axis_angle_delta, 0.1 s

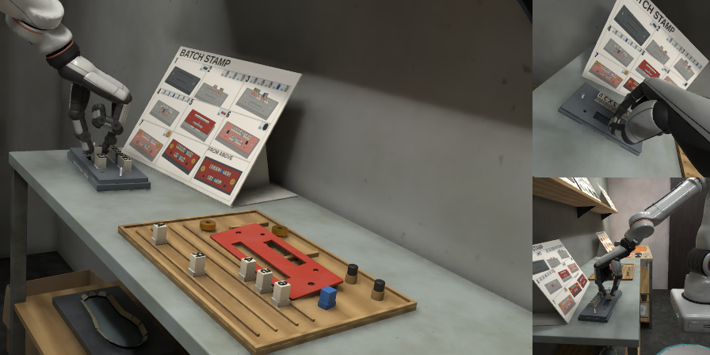R 478 155 64, 1 1 -100, 100 -9 1, 0, tips 29 49 177, 30 83 178, 7 58 91, -14 53 83, -30 53 77. Base. Camera 15 -1037 388, 58 76 -27, 81 -58 12

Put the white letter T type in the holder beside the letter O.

position: 0.1 -0.2 -0.3; rotation: -0.99 -0.11 0.00 1.0; gripper: 0.0; thumb: 0.0 0.4 -0.1; index: 0.0 -0.4 -0.1; middle: 0.0 0.0 0.0; ring: 0.0 0.0 0.0; little: 0.1 0.0 0.1
base: 0.0 0.0 0.0
